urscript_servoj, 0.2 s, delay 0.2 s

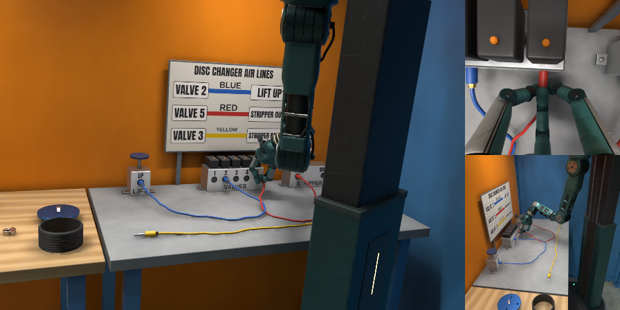R joints 61 10 93 53 -91 82, 383 -300 896, 33 -14 -93, -77 -61 -18, 6, tips 0 -11 153, 11 6 153, 10 -6 134. Torso joints 773. Base. Camera -528 927 1356, 63 -74 -24, -74 -66 8
servoj([1.0661, 0.1695, 1.6150, 0.9170, -1.5875, 1.4319])
rq_move(244)
set_thumb([0.000, -0.011, 0.153])
set_index([0.011, 0.006, 0.153])
set_middle([0.010, -0.006, 0.134])
set_torso([0.773])
set_base([0.000, 0.000, 0.0000])

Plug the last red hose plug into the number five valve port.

servoj([1.0797, 0.1542, 1.6384, 0.9262, -1.5974, 1.4248])
rq_move(255)
set_thumb([0.000, -0.011, 0.152])
set_index([0.007, 0.004, 0.152])
set_middle([0.009, -0.006, 0.134])
set_base([0.000, 0.000, 0.0001])
